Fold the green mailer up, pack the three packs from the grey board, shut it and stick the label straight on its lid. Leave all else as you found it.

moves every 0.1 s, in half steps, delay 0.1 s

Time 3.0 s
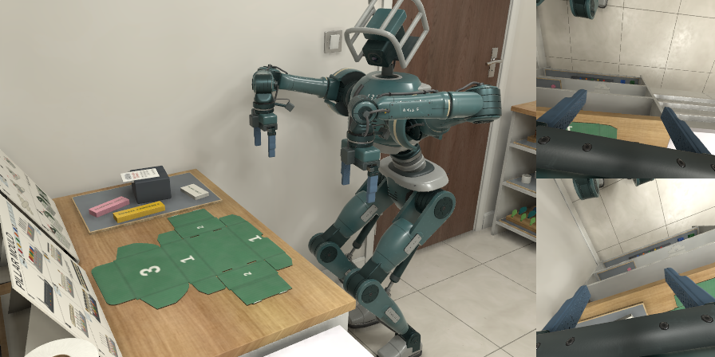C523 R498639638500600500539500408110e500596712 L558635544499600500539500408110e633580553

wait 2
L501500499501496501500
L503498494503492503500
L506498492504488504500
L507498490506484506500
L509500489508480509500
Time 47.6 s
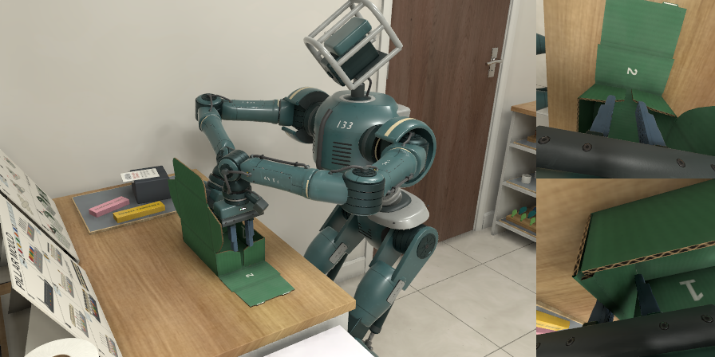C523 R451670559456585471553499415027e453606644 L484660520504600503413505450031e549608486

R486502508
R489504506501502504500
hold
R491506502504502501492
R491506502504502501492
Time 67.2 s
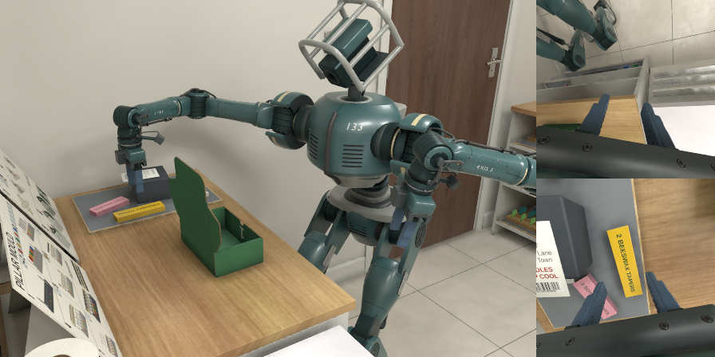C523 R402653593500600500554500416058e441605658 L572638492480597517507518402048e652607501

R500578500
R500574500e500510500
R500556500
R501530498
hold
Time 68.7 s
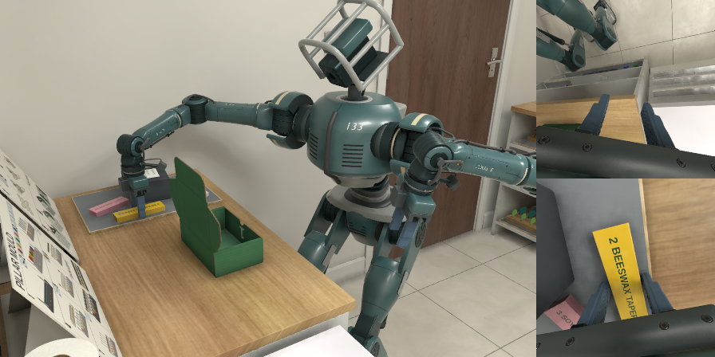C523 R402673593500600500555500416047e441609657 L571638492480597517507518402048e652607501

R500500500500500500497
R500500500500500500497
R500500500500500500497
R500500500500500500497
R500500500500500500497
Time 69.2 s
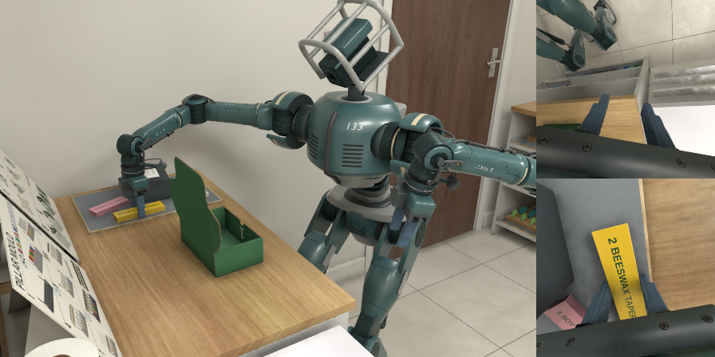C523 R402673593500600500555500416040e441609657 L571638492480597517507518402048e652607501

hold
R500500500500500500497
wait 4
R500498500
hold
hold
hold
R500474500
R501444498
R512416495
R525404496500504500500
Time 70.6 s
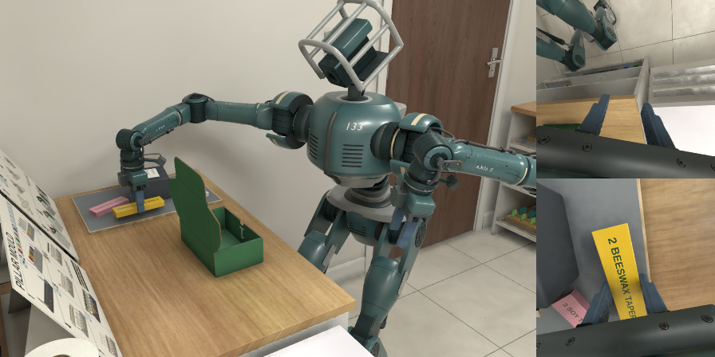C523 R402667593500600499555500416039e441608658 L571638492480597517507518402048e652607501

R538420494500530500500
R549454491501558498500
R559478489501572498500
R567488487500576500500
R574494486500576500500e504494509
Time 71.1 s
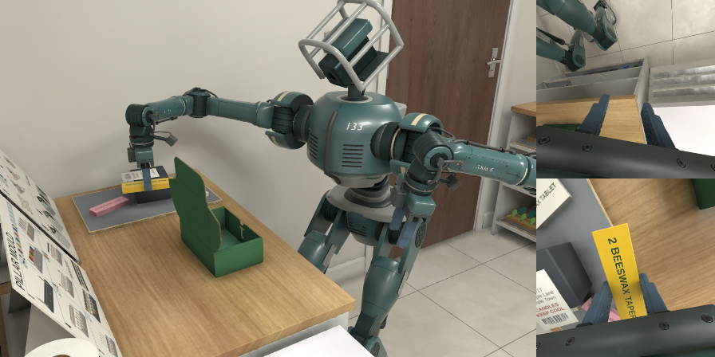C523 R413650591500600500521500402039e442605660 L571638492480597517507518402048e652607501

R577498486500576500500e504494509
R577498486500576500500e502494501
R577498486501576498500e500496500
R576498483499576497500e498494495
R573498479498574499500
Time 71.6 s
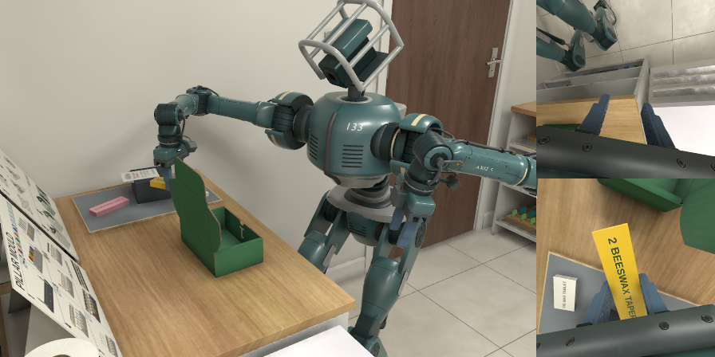C523 R434649587500600500452500412039e443604662 L571638492480597517507518402048e652607501

R572498465500566500500
R572498449500552500500
R570500424500530500500
R564500405e487468392
R559502393e495468382
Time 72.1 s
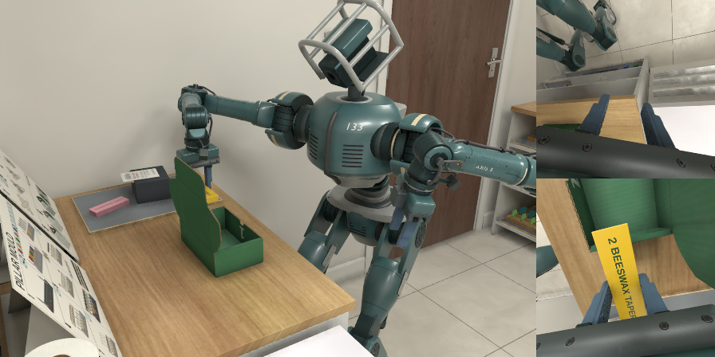C523 R454648575499600500415499448039e440600649 L571638492480597516507518402048e652607501

R558504392e504480378
R554514399e511492385
R545528411e515500403
R530552439e510518432
R513574468e503532463
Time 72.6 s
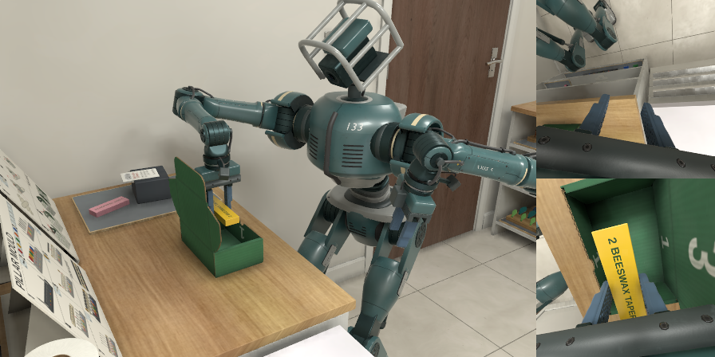C523 R470652548500600501414500448039e441595618 L572638492480597517507518402048e652607501

R504580489e498536483
R499574497e497532494
R500560500e498524495
R499542502500500500513
R499522502
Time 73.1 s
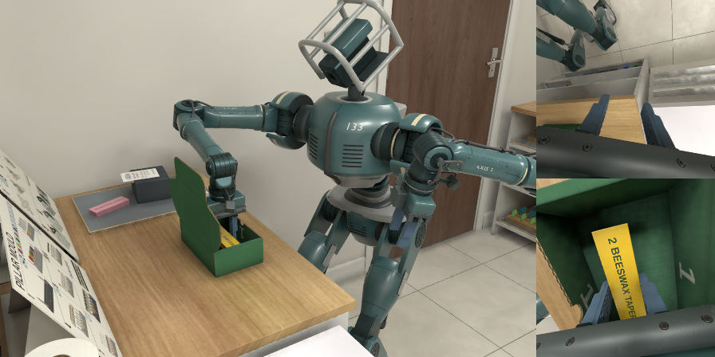C523 R472671544500600500414500448039e441603612 L571638492480597517507518402048e652607501

hold
hold
hold
hold
R500476500
R500448500
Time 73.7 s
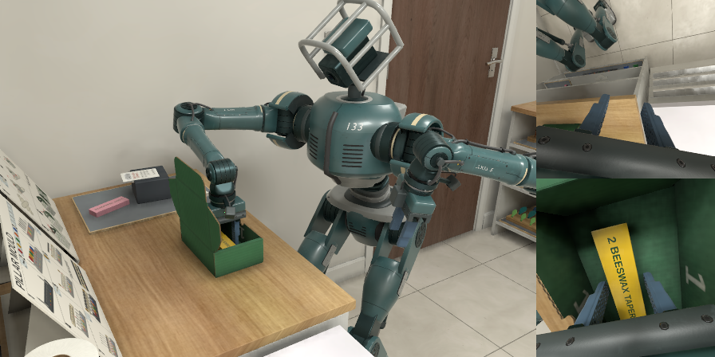C523 R471674544500600500414500448052e441604611 L571638492480597517507518402048e652607501

R501420503
R496404511500502500506
R480410539500512500500
R463434571500524500500
R452466590501532498500
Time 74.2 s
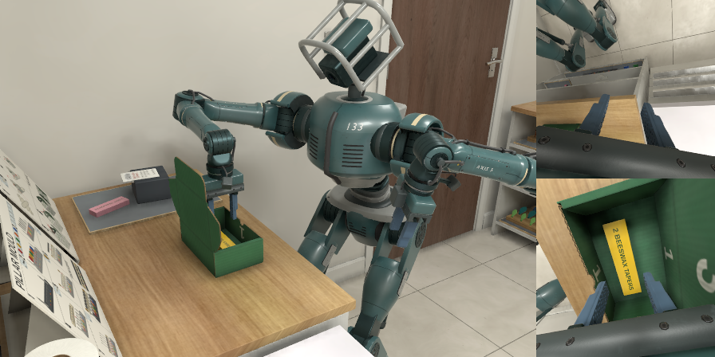C523 R470653548500600500412500452052e441596618 L572638492480597517507518402048e652607501

R446488601501534498500e493506611
R442500600500534500500e501512617
R438500598500534500500
R427500590502536501500
R415502579502538501500
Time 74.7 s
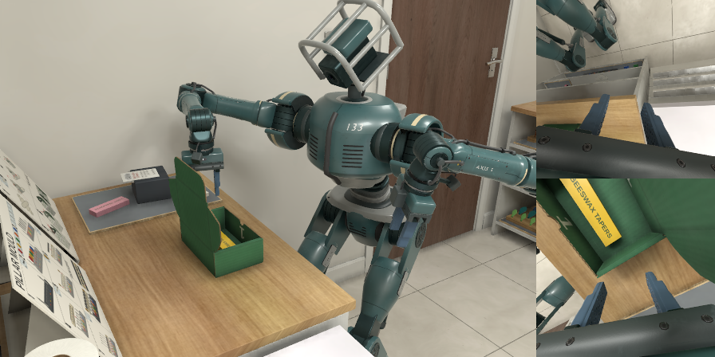C523 R454648574500600499402500481058e440598649 L572638492480597517507518402048e652607501

R403504563503536499500
R395504549503536499500
R389504539502536501500
R387504531501534503500e502502505
R385504530501534503500e498494495
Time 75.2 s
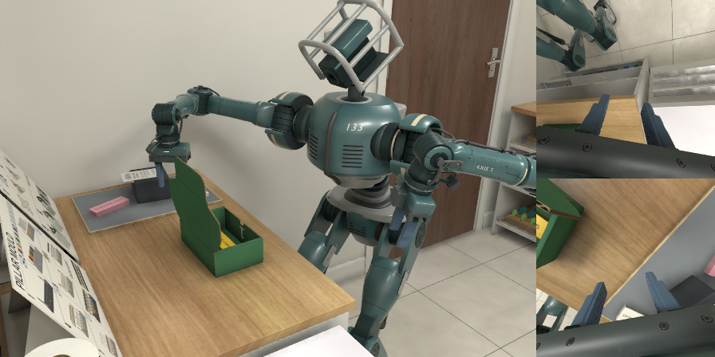C523 R428649590501600500401501516058e443604663 L571638492480597517507518402048e652607501

R386504528500534500500
R387504526500534500500
R386504528501534503500
R386502528501534503500
R394502526501532503500
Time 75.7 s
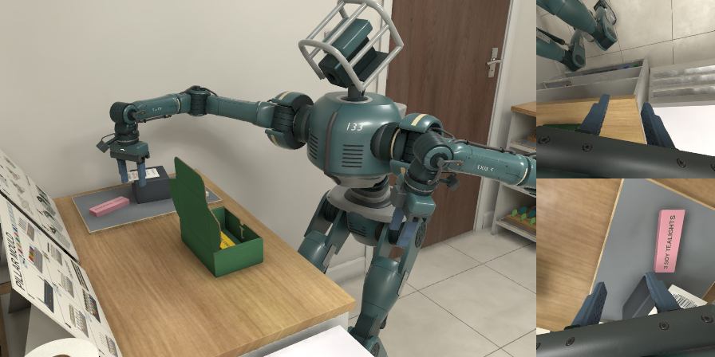C523 R396650599501600500412501548058e441603658 L571638492480597517507518402048e652607501

R412502518501524503500
R439502512501516503500
R468502505501510503500
R489500499
hold
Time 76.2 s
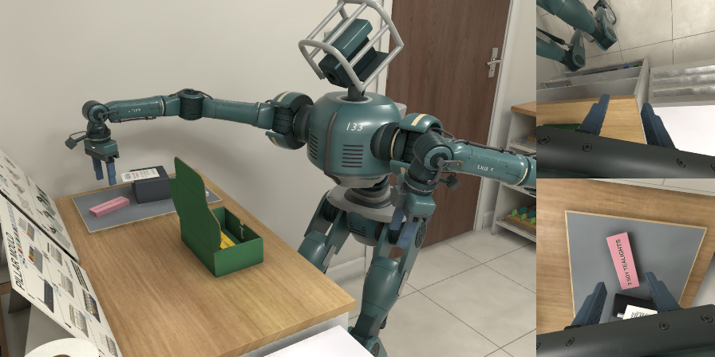C523 R376651604501600500424501565058e439602645 L571638492480597517507518402048e652607501

hold
hold
R502524497
R504550493
R503570495
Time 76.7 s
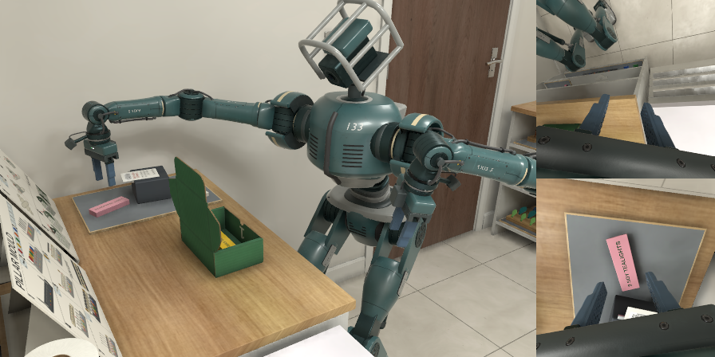C523 R376652603500600500424500565058e438603645 L572638492480597517507518402048e652607501

R501576498
R500572500
R501560498e497512494
R501532498500498500500e498502495
R500508500e500502500
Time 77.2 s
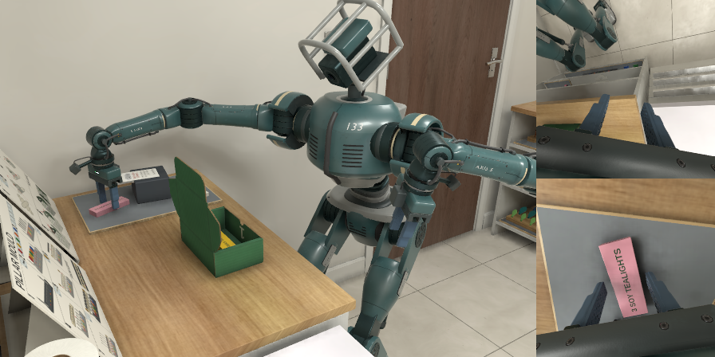C523 R377672602500600500424500565058e438609645 L571638492480597517507518402048e652607501

hold
R499500502500500500497
hold
R500500500500500500497
R501500498500500500497
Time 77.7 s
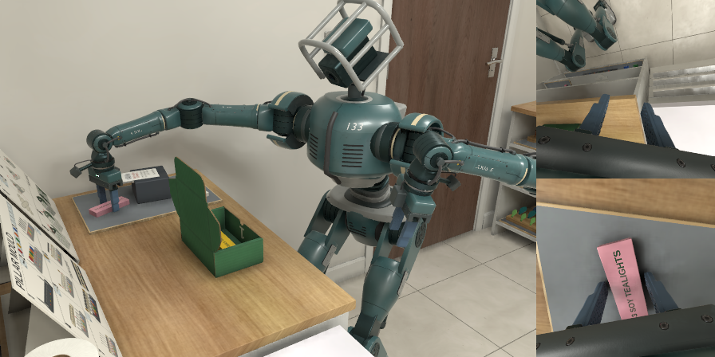C523 R376673602500600500423500564055e438609645 L571638492480597517507518402048e652607501

hold
R500500500500500500497
hold
R500500500500500500497
hold
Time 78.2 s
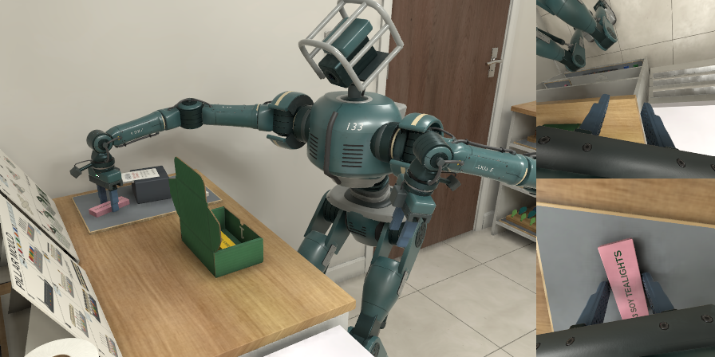C523 R377673602500600500423500564049e438609645 L571638492480597517507518402048e652607501

R500500500500500500497
hold
R500500500500500500497
hold
R500500500500500500497
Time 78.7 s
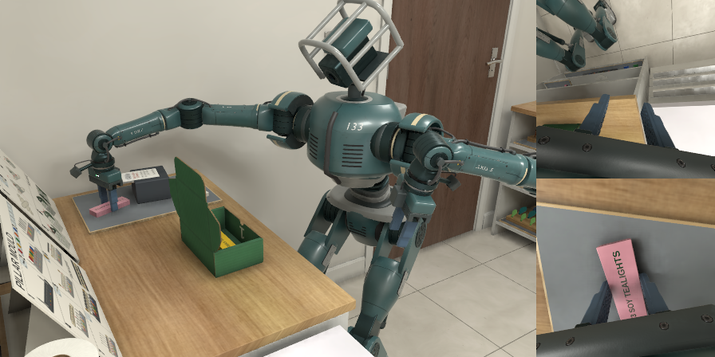C523 R377673602500600500423500564041e438609645 L571638492480597517507518402048e652607501

hold
R500500500500500500497
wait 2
R502478492
R509456480
R526442453
R548440435500498500500
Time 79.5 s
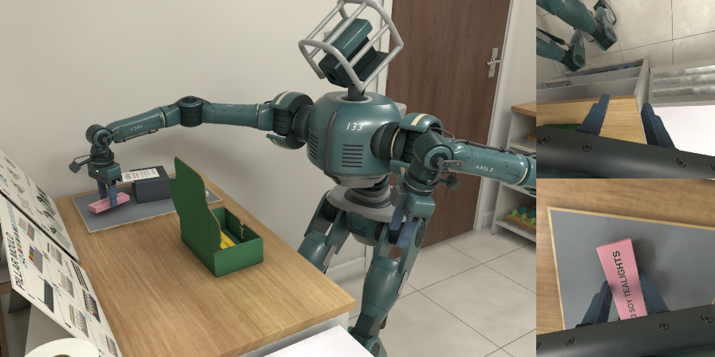C523 R378666599500600500423500564040e438608645 L571638492480597517507518402048e652607501

R571442446500480500500
R592448471500460500500
R603458500498446499500
R611466518499438497500
R615474523499432497500
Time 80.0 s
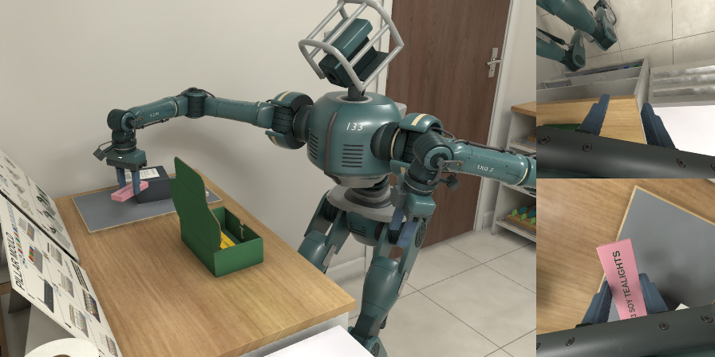C523 R401653591499600500407499537040e440603653 L571638492480597517507518402048e652607501

R616480519501432498500
R618488513501432498500
R620492507499430497500
R619498496499430497500
R614500481501434498500e499486490
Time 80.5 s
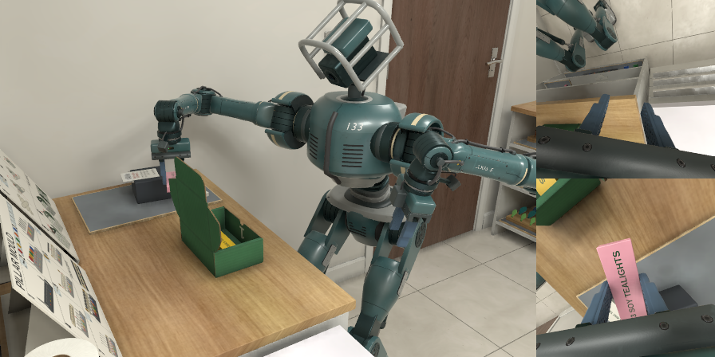C523 R433648595499600499404499473040e445606668 L571638492480597517507518402048e652607501

R598502452501456498500
R582500422499480497500
R566502402
R555502393501498498500
R550502390
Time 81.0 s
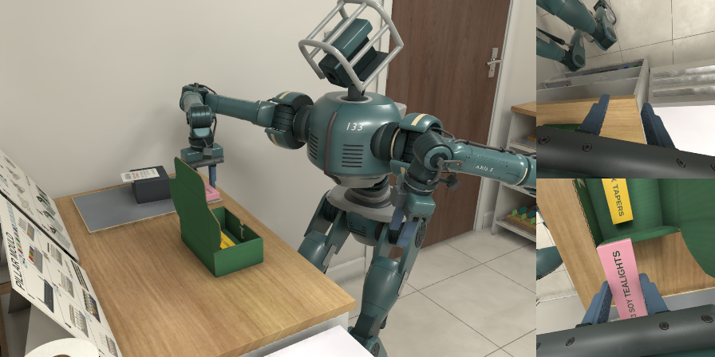C523 R456649577499600500414499448040e441599653 L571638492480597517507518402048e652607501

R550502390e499472378
R550506390e509476381
R546512397e516488390
R534536423e513506420
R521560450
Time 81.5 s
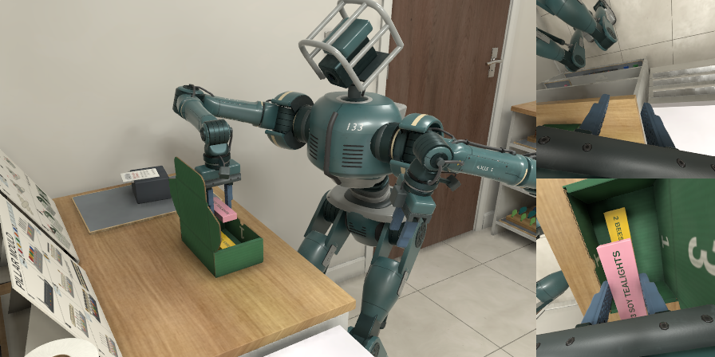C523 R470651549500600501415500448040e441593621 L572638492480597517507518402048e652607501

R508572477
R501568494
R500556500
R500542500498500499512
R500522500
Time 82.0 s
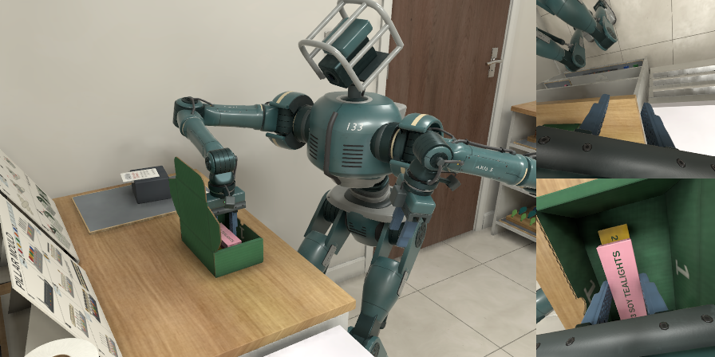C523 R472668544500600500414500448040e442600612 L571638492480597517507518402048e652607501

R499508502500500500500
hold
hold
hold
R500472500
R501444503500500500518
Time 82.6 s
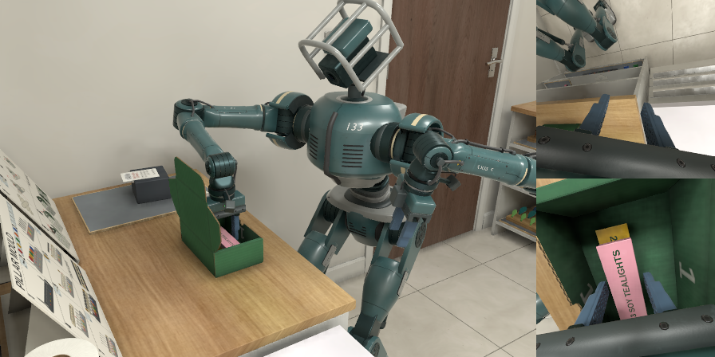C523 R471669544500600500414500448052e441602612 L571638492480597517507518402048e652607501

R496418516
R487408536
R474430570500496500500e490472579
R465468600500494500500e488492608
R457492614501494498500e491512623
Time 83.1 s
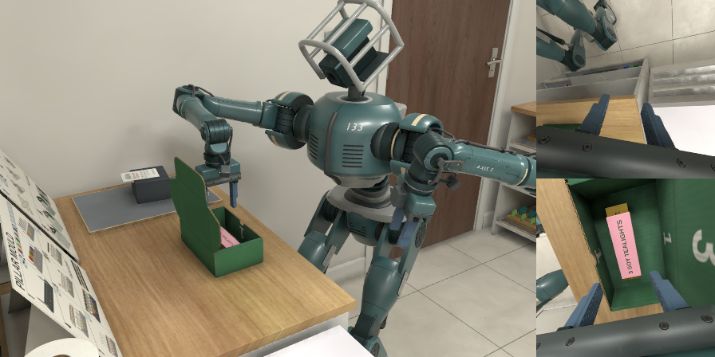C523 R468650556500600499416500446070e440594623 L572638492480597517507518402048e652607501

R455500617
R455504617502496501500
R457504618502494501500
R457504618502494501500
R455504617502494501500
